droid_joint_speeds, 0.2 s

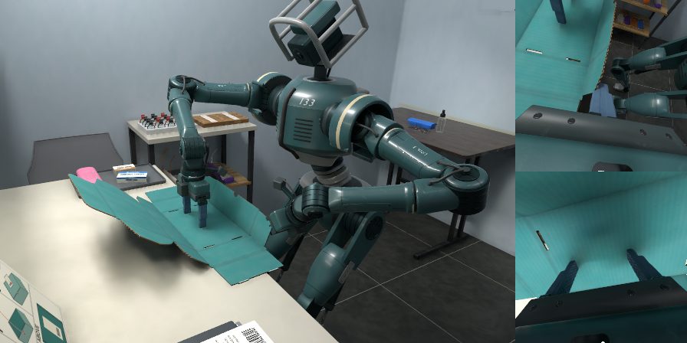R joints 98 17 -112 97 -85 69 -105, 430 -32 815, 0 0 -100, -4 100 0, 90. L joints 25 83 -46 131 -70 49 -60, 301 186 843, 1 -71 -70, -100 -2 0, 0. Torso joints 319. Base. Camera 848 943 1374, -50 -78 -37, -85 53 3

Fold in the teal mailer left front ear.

[0.00, 0.00, 0.00, -0.01, 0.00, 0.00, -0.01, 0.18, 0.46, -0.72, -0.01, -0.50, -0.27, 0.56, 0.33, 1.00, 0.000, 0.000, 0.000, 0.00]
